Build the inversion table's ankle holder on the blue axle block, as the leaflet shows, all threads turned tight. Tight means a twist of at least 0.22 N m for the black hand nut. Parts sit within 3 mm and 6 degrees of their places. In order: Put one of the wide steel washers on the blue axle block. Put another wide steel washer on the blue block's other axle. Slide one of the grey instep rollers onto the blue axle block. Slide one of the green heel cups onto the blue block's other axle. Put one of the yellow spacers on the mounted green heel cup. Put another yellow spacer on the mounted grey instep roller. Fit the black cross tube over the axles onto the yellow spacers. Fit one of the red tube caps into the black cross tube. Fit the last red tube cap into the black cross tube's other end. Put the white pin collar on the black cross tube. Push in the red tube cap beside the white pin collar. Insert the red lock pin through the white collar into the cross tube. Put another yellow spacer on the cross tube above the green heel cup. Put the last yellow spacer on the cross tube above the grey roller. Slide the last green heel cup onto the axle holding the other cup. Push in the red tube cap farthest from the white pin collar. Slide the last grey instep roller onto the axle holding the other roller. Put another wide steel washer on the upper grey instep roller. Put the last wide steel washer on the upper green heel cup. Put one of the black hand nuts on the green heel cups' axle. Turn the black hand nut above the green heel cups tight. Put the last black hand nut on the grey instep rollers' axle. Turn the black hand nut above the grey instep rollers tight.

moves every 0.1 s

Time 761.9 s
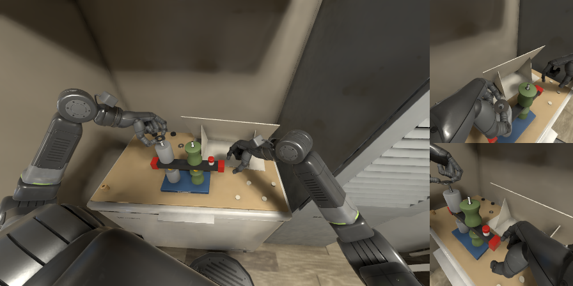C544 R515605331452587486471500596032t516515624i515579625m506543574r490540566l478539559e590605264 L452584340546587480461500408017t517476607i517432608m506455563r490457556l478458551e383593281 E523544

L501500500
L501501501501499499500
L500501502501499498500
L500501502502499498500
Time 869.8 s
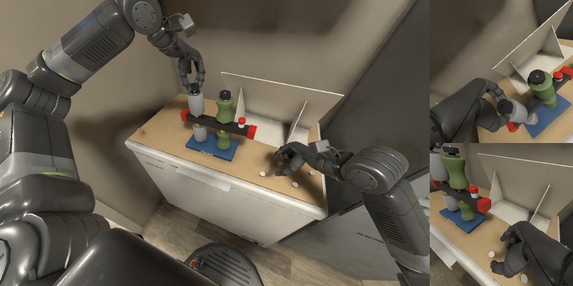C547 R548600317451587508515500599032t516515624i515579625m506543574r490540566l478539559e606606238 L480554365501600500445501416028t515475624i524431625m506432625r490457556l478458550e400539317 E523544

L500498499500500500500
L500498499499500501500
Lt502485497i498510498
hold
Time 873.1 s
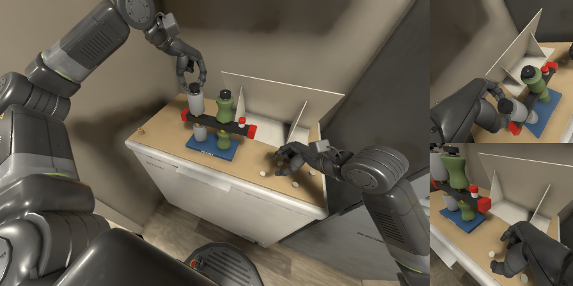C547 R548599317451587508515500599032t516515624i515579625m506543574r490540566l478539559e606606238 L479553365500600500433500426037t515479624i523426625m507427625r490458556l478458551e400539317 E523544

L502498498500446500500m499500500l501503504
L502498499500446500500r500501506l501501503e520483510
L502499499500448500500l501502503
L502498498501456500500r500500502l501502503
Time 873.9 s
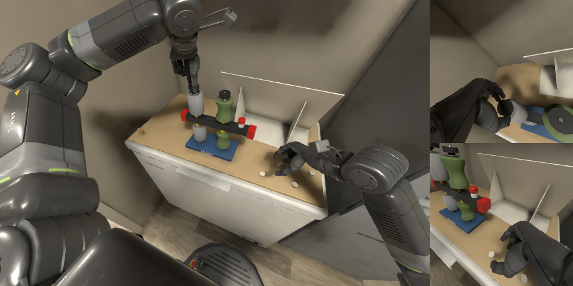C547 R548599317451587508515500599032t516515624i515579625m506543574r490540566l478539559e606606238 L480553365500600500525500403037t515479624i523427625m506427625r490459565l479462558e413529323 E523544

hold
Lr500501501l500499501
Lt500498500i500503500m500502500
L501499499500501500500t500496500i500505500m500504500
L501499499500503500500i500505500m500504500
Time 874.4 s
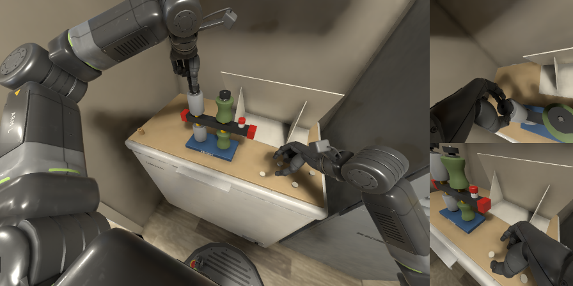C547 R548599317451587508515500599032t516515624i515579625m506543574r490540566l478539559e606606238 L480553365500600500524500403032t515477624i523430625m506429625r490460566l479461559e413529323 E523544

L500499499500507500500t500497500i500505500m500504500
L500499498500512500500t500501500i500501500m500499500
L499499498500524500500t500494499i500503499m500502499r500500499
L499499498500537500500t501488497i499506498m500505498r500500497l500500497e476511489
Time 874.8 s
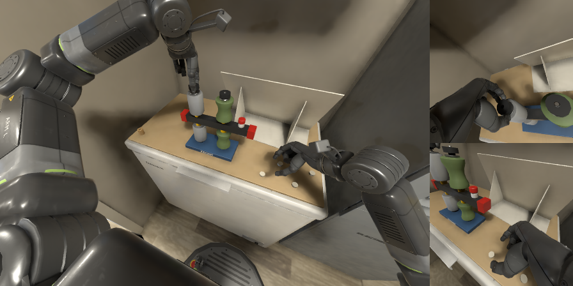C547 R548599317450587508515500599032t516515624i515579625m506543574r490540566l478539559e606606238 L480554365500600500498500400031t516476624i524431625m506430625r490460565l479461559e409531321 E523544

L499499499500546500500t501483496i499508498m500508498
L499498499500552500500i499508498r500500497l501500497
L498498499500555499500i499509498r500500497l501499498
L498498500500555499500m500508498r500500497l501499498
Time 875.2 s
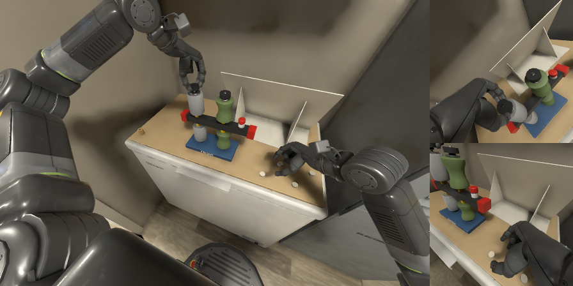C547 R548600317451587508515500599032t516515624i515579625m506543574r490540566l478539559e606606238 L480554365499600500431499428029t517475624i524431625m506431625r490460561l479460555e400538317 E523544

L499499500500555499500t499485497r500500497l500500498e501508502
L499499500500556500500t498485496r500500497l500500498
L499498501500556500500
L499499501500556500500r500499498l500499498
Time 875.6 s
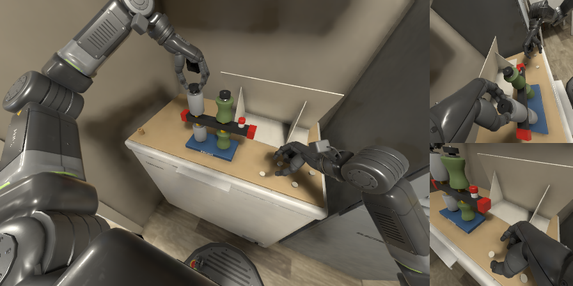C547 R548599317451587508515500599032t516515624i515579625m506543574r490540566l478539559e606606238 L480553365499600500400499498029t517474624i524431625m506431625r490460558l479460553e404541321 E523544

L499499501500556499500
L500499501500554500500e545493521
L500499501500545500500r499499499l500499499
L500498500500533500500
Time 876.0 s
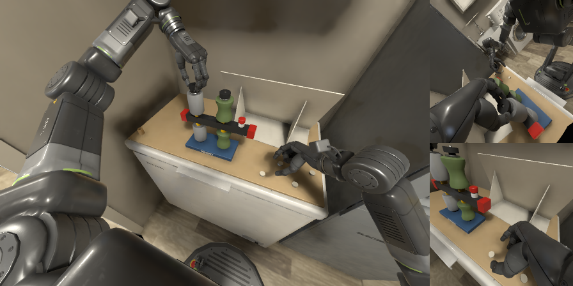C547 R548599317451587508515500599032t516515624i515579625m506543574r490540566l478539559e606606238 L480553365500600501419500559029t517474624i524431626m506430625r490459557l479459552e421539329 E523544

L500499500499519500500
Lt497486497r500498499
L500498500500501501500
hold
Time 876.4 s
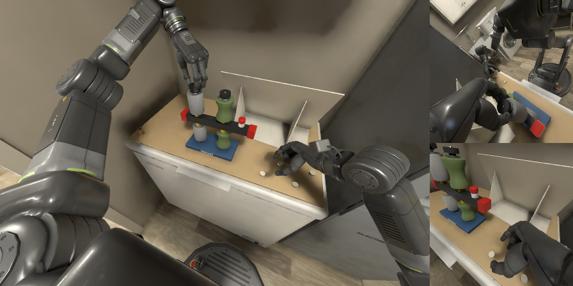C547 R548599317451587508515500599032t516515624i515579625m506543574r490540566l478539559e606606238 L480553365501600500430500571029t516474624i524431626m506430626r490457556l478458551e426538330 E523544

L500499499500500500500
hold
hold
hold
L500499500500497501500t498488497i499508498m500508497
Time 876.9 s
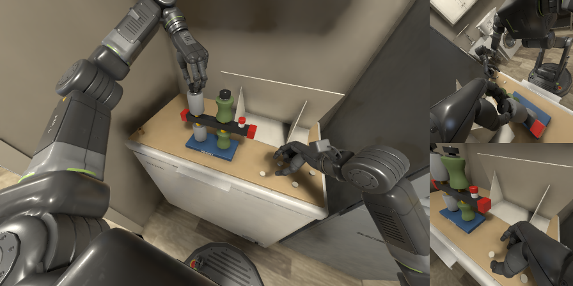C547 R548599317451587508515500599032t516515624i515579625m506543574r490540566l478539559e606606238 L480553365501600500430501571029t515474624i524431626m506430626r490457556l478458551e426538330 E523544

L500499500500491501500t499495499i500503499m500503499
L500499500500478501500t500501500i500499500m500499500
L500499500500464501500
L500499499500452501500t501502500i499498500m500499500e457503483
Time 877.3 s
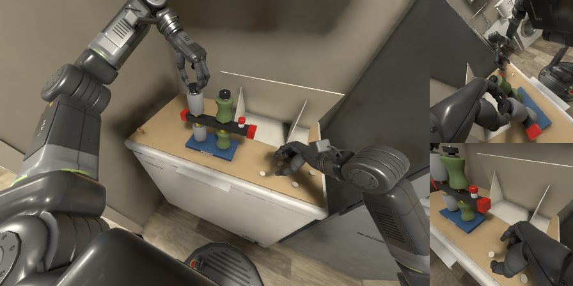C547 R548599317450587508515500599032t516515624i515579625m506543574r490540566l478539559e606606238 L480553365499600500409499540032t515476624i524428626m507429626r490457556l478458551e418540327 E523544

L499498498500446500500t501502500i499499500m500498500
L499498497500444499500t500504500i500497500m500496500
L500498497501443499500t500503500
L501499497501444500500m500499500
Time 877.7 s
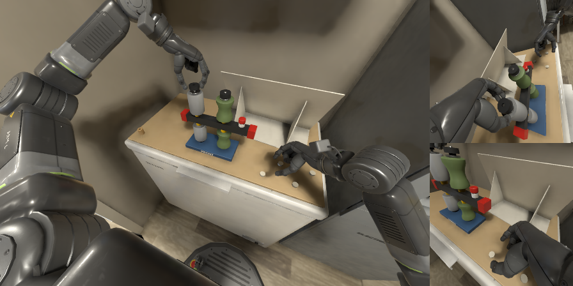C547 R548599317451587508515500599032t516515624i515579625m506543574r490540566l478539559e606606238 L479553365499600500408499462039t515479624i524426626m507425626r490457556l478458551e402540319 E523544

L502498497500444500500i500501500r500502503l501502502e489491490
L503498498500443499500m500501500r500502506l501503503
L502498499500444499500r500500505l500502505
L502499499500444500500r500500503e519482509
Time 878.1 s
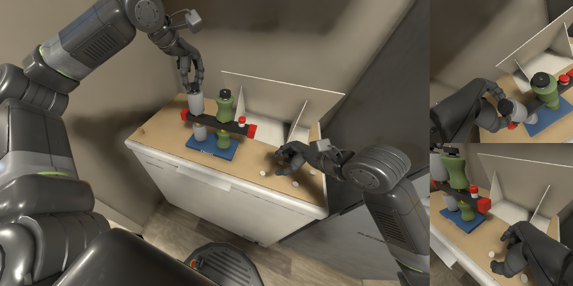C547 R548599317451587508515500599032t516515624i515579625m506543574r490540566l478539559e606606238 L480553364500600499464499407038t515479624i524427626m507426626r490459561l478461555e401536317 E523544

L502499499500445500500r500500502l500500502
L502498499500454500500r500500502l501500502
L502499498500466501500r500500502e524483508
L501499498500481501500r500500502l500500502
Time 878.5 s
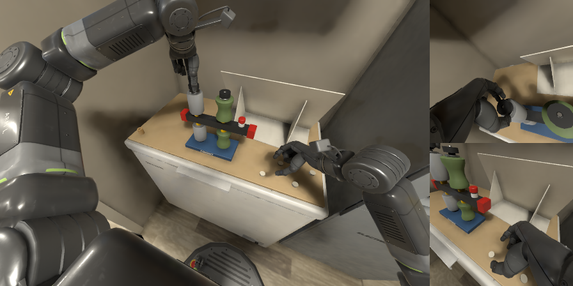C547 R548599317451587508515500599032t516515624i515579625m506543574r490540566l478539559e606606238 L480553364500600500523500403038t515479624i524427626m507426626r490459564l479461558e411528321 E523544

Ll500500502
Lr500501501
Lr500501501
L500499499t500497500i500504500m500504500r500501501
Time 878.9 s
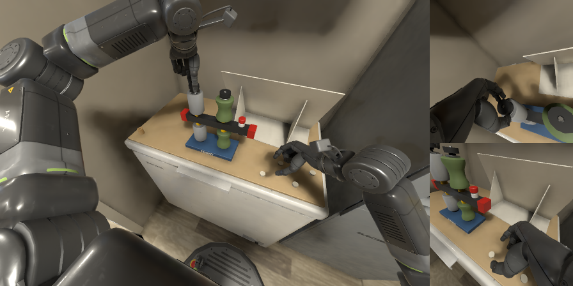C547 R548599317451587508515500599032t516515624i515579625m506543574r490540566l478539559e606606238 L480553364500600500525500403038t515479624i524427626m507426626r490460565l479461559e413527322 E523544

L501499499500501500500t500495500i500506500m500506500
L500499499500502500500i500506500m500506500
L500498498500506500500t499500500i500507500m500503500
L500499498500512500500t500494499i500504499m500503499
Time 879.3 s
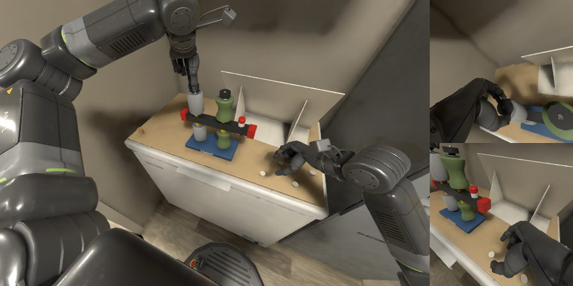C547 R548599317451587508515500599032t516515624i515579625m506543574r490540566l478539559e606606238 L480553364500600500519500402032t515478625i524432626m507431626r490460566l479461559e412528321 E523544

L500499498500525500500t501487497i499506498m499506497r500500497l500500498
L499499498500537500500t501481495i498508497m499508496l501500497e475512489
L499499498500547500500r500500497
L499498498500552500500i499510497m500508497r500500497l501499497
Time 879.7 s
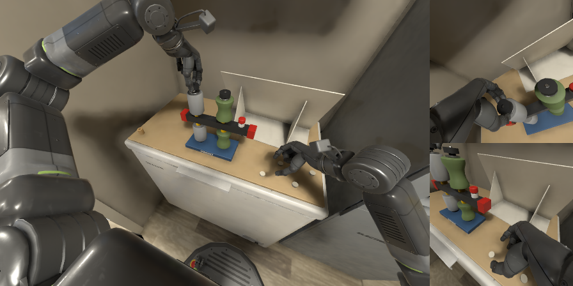C547 R548599317451587508515500599032t516515624i515579625m506543574r490540566l478539559e606606238 L480553364499600499463499407029t516475624i523431626m506431625r490460562l479461557e403533318 E523544

L499498499500554499500r500500497
L499498500500555499500i499512497m500509497r500500497l500500498
L499498500500555499500r500500497l500500498e502507503
L499498500500555500500
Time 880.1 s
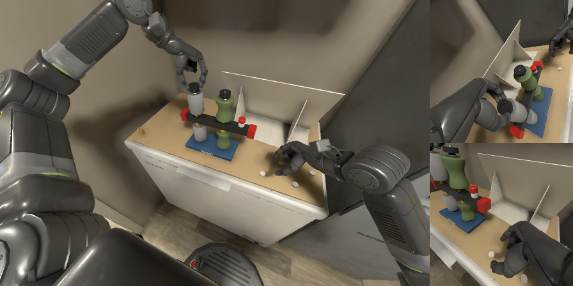C547 R548599317451587508515500599032t516515624i515579625m506543574r490540566l478539559e606606238 L480553365499600500408499460029t516475624i524431625m506432625r490460559l479460554e400538317 E523544

L499498500500555500500r500499498l500499498
L500498500500556500500
L500498500500556499500
L499498500500553500500t498484496m500508498r499499499l500499499e544494521
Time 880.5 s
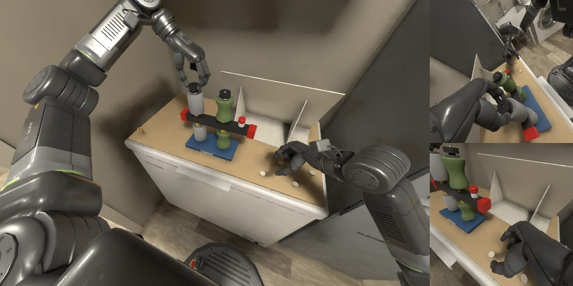C547 R548599317451587508515500599032t516515624i515579625m506543574r490540566l478539559e606606238 L480553365500600501407500537029t517475624i524431626m506432625r491459557l479459552e412539325 E523544

L500498500500544500500
L500498500500534501500
L499499499499519501500m500509497r500499499
hold
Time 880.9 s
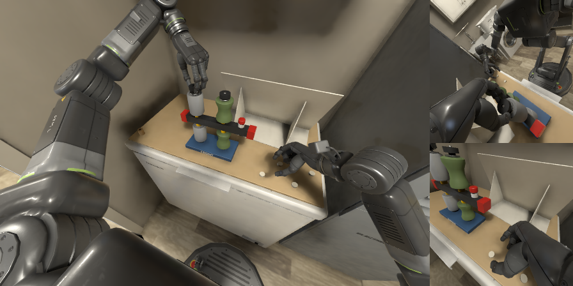C547 R548600317451587508515500599032t516515624i515579625m506543574r490540566l478539559e606606238 L480554365500600500429500571029t516475624i524431626m506431626r490458557l478459551e425538330 E523544

hold
hold
L499498500500497501500t499491498i499507498m500505498
L499498500500492501500t500499500i500501500m500501500
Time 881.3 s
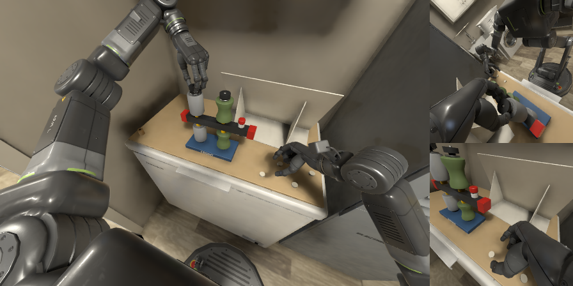C547 R548600317451587508515500599032t516515624i515579625m506543574r490540566l478539559e606606238 L480554365500600500428500569029t515475624i524430626m506431626r490458556l478459551e425538330 E523544

L499498499500478501500t500501500i500499500m500499500
L499499499500463500500t500502500i500499500m500499500e464503488
L498499498500452500500t501502500i500498500m500499500
L498498497500446500500t501503500i500498500m500498500
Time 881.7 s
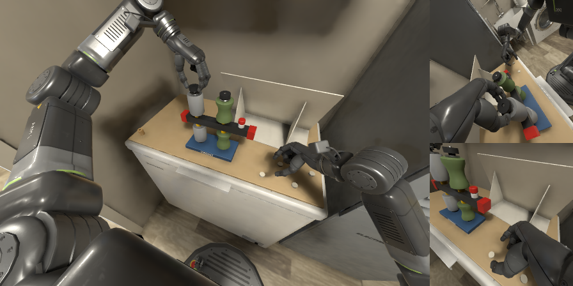C547 R548600317450587508515500599032t516515624i515579625m506543574r490540566l478539559e606606238 L480554365499600500405499532034t515477624i525428626m507429626r490458556l478459551e413540325 E523544

L500498497500443500500i499498500m500497500
L501499498500443500500e469497479
L502499498500443500500
L502498497500443499500t499500500r500500503l500501502
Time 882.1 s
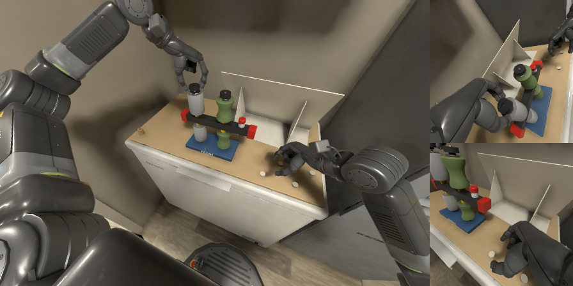C547 R548599317451587508515500599032t516515624i515579625m506543574r490540566l478539559e606606238 L480554365499600500418499443038t516479624i524426626m507426626r490458556l478459551e400538317 E523544

L502498497500443499500i500501499m500501499r500501504l501502505
L501499498500444500500t499501500r500503505e511482503
L502499499500444500500r500501505l500501502
L502498499500445500500r500500504l500500502
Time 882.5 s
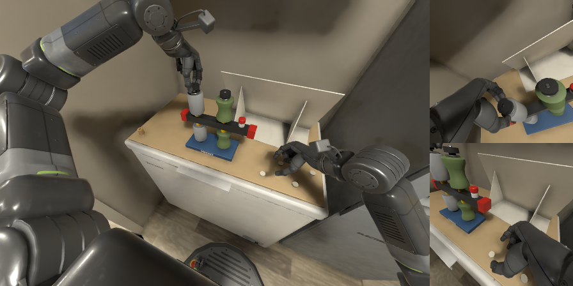C547 R548599317451587508515500599032t516515624i515579625m506543574r490540566l478539559e606606238 L480553364500600499484499401038t515480624i524427625m506427625r490460562l478461556e403532317 E523544

L502498499500454500500r500499503
L502498499500466501500r500500502
L501499499500481501500r500500502l500500502
L500499498e505495501
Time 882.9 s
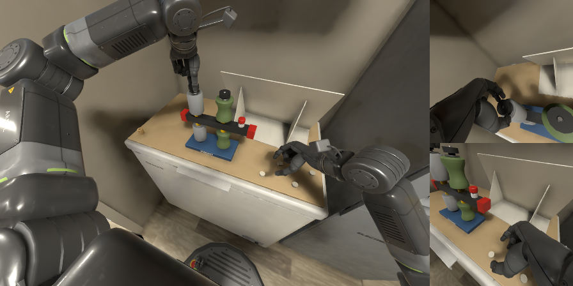C547 R548599317451587508515500599032t516515624i515579625m506543574r490540566l478539559e606606238 L480553365500600500525500403038t515480624i524427625m506427625r490460565l478461558e412527322 E523544

L499499498e500495498
Ll501500501e499498499
hold
hold
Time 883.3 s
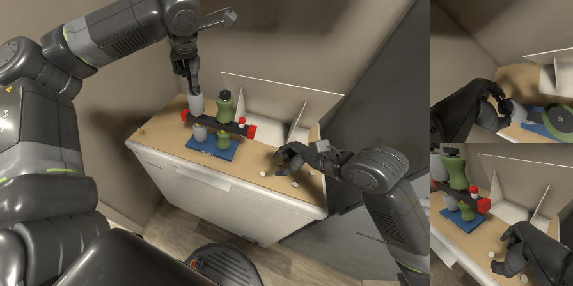C547 R548599317451587508515500599032t516515624i515579625m506543574r490540566l478539559e606606238 L480553365500600500525500403038t515480624i524427625m506427625r490459566l479461559e413527322 E523544

L500500499500501500500t500498500i500502500m500502500
L500499499500503500500t500495500i500504500m500504500
L500499498500506500500m500504500
L500499498500512500500t500496500i500504500m500504500
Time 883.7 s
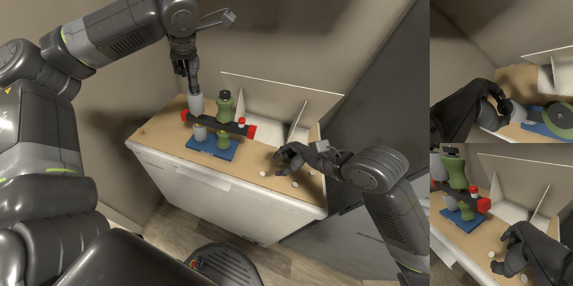C547 R548599317451587508515500599032t516515624i515579625m506543574r490540566l478539559e606606238 L480554364500600500519500402032t515476624i524429625m506430625r490459566l479461559e412527321 E523544

L500499498500524500500t500499500i500499500m500501500
L500499498500537500500t500494499i499502500m500503499r500500499l500500499
L499499498500546500500t501487497i499505499m500506498r500500497l500500497
L499499499500552499500t500489497m500506498e476517488
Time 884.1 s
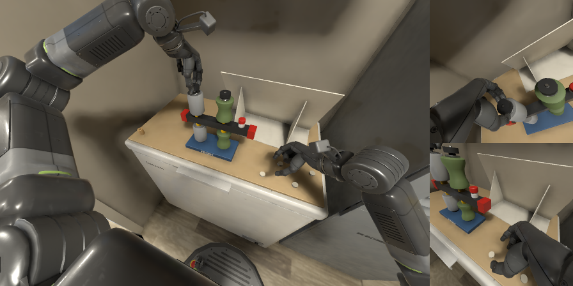C547 R548599317451587508515500599032t516515624i515579625m506543574r490540566l478539559e606606238 L480554364499600499464499407030t516474624i523430625m506430625r490459564l479461557e403533318 E523544

L499498499500555499500t499489497i500506499m500507498r500500497l501500497
L499498499500555499500t499488497m500508498r500500497l501499498
L500498500500555500500t499486496i499507498m500509497l501499498
L500498500500554500500r500500497l500500498
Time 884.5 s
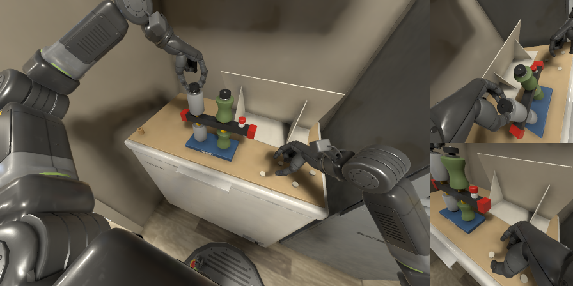C547 R548599317451587508515500599032t516515624i515579625m506543574r490540566l478539559e606606238 L480553365499600500408499460029t516474624i524431625m507430625r490460561l479460555e400538317 E523544

L500499500500556499500l500500498e523501516
L500498500500555499500r500500497l500500498
L500498500500555500500
L500498500500553500500
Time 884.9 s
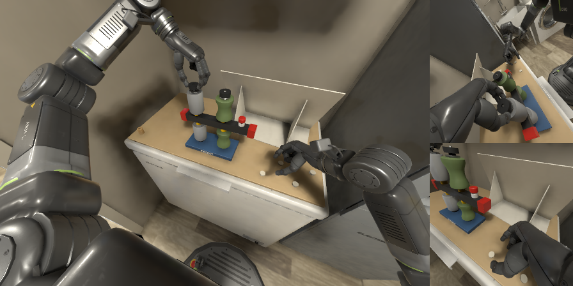C547 R548598316451587508515500599032t516515624i515579625m506543574r490540566l478539559e606605238 L479553365500600500407500537029t517474624i523430625m507430625r490460558l479460552e411538324 E523544

L500498499500545500500t498487497r499499498l500499499
L500498499500534501500e534493511
L500498499500519501500
Lt497487497r500498499l500499499
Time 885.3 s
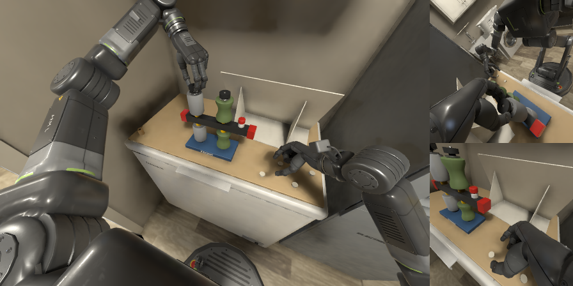C547 R548599317451587508515500599032t516515624i515579625m506543574r490540566l478539559e606606238 L480554365501600501430500571029t517474624i523430625m507430625r490459557l478459551e424537329 E523544

hold
L500498499
Lt498490498i500506499m499507498
L500498499500498501500t500497499i500502499m500502499
L500498499500492501500t500501500i500499500m500499500r500501500
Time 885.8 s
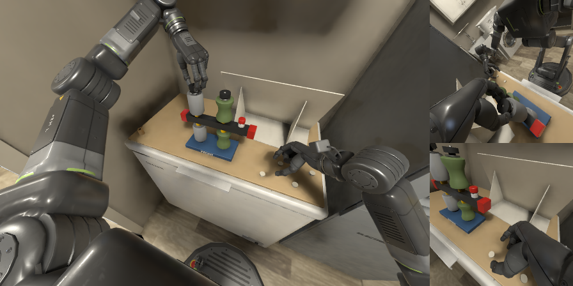C547 R548599317451587508515500599032t516515624i515579625m506543574r490540566l478539559e606606238 L480554365501600501429500571030t516474624i524430625m506430625r490457556l478458551e425537330 E523544

L500498499499478501500t500501500i499499500
L499498498499464501500t500502500i499498500m500499500
L499498497500453501500i500498500m500498500e458504482
L499498497500447500500i500499500
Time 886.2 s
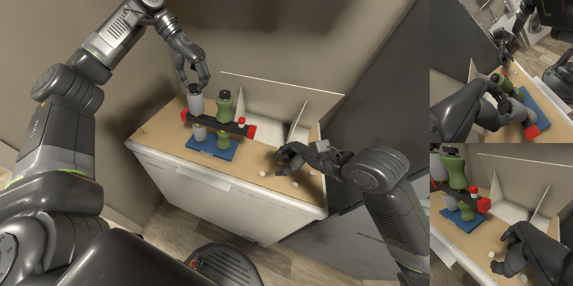C547 R548599317450587508515500599032t516515624i515579625m506543574r490540566l478539559e606606238 L479554365499600500408499540034t516476624i523427625m507428625r490458556l478458551e412539325 E523544

L500499497500445499500t500501500e461498477
L501499497500443500500i500501500
L501499497500443500500
L502498498501444500500t500502500r500501502l500501501
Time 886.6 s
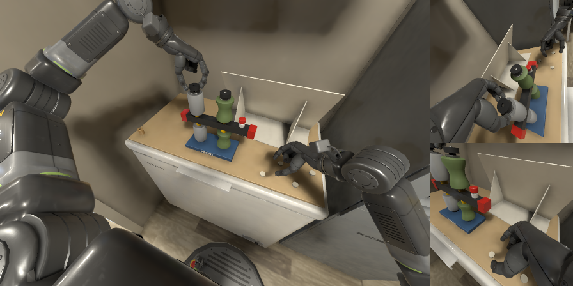C547 R548599317451587508515500599032t516515624i515579625m506543574r490540566l478539559e606606238 L480554365499600499412499452036t516477624i524427625m507427625r490458556l478458551e400538317 E523544

L502498498501444500500
L502499498500444500500l500501501e511482503
L502499499500443499500r500500502l500500501
L502498499501445500500l501500501
